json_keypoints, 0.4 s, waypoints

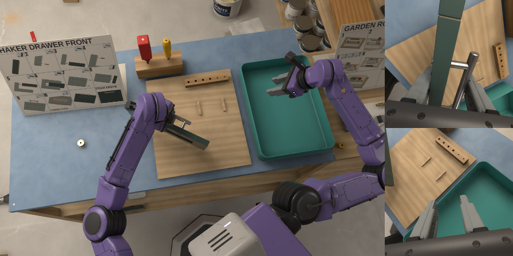R 377 -503 1086, 49 26 -83, 42 -91 -3, 40. L 521 -150 1063, 9 -21 -97, 42 -88 23, 55. Base. Camera 163 23 2066, 26 -21 -94, -63 -78 0
{"right": {"points": [318.0, -533.9, 1185.5, 364.9, -475.6, 1086.9, 389.9, -530.2, 1084.8]}, "left": {"points": [510.7, -124.4, 1179.5, 536.7, -182.6, 1071.2, 505.6, -116.7, 1054.1]}, "base": [0.0, 0.0, 0.000]}

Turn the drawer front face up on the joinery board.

{"right": {"points": [331.5, -489.7, 1177.1, 361.8, -421.0, 1078.8, 394.9, -470.8, 1072.6]}, "left": {"points": [461.8, -131.7, 1148.0, 513.3, -179.2, 1049.0, 486.8, -162.1, 1033.3]}, "base": [0.1, 0.0, 0.000]}
